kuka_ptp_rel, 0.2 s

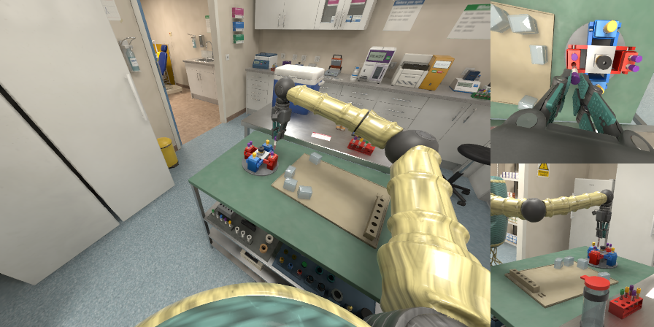R joints 93 49 97 86 92 100 -82, 834 -336 213, -1 0 -100, 88 48 -1, 15. Torso joints 648. Base. Head -12 40. Camera 134 -18 647, 75 -15 -64, -20 -98 0

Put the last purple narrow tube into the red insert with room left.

PTP_REL {A1 -0.40, A2 0.16, A3 -0.30, A4 0.19, A5 -0.22, A6 -0.64, A7 -0.02}
GRIP(9.0)
